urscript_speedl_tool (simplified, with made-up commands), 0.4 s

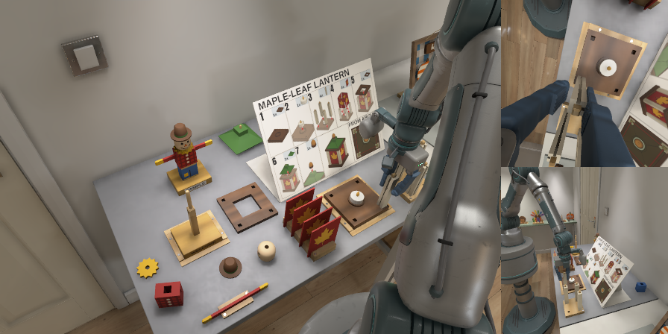R 361 744 638, 0 100 0, -51 -1 86, 27. Base. Camera 852, 0 73 68, 100 1 0

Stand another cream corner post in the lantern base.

speedl(in_tool([-0.001, 0.001, -0.109, 0.00, 0.00, 0.00]), a=5)
rq_move(179)
set_base([0.000, 0.000, 0.000])
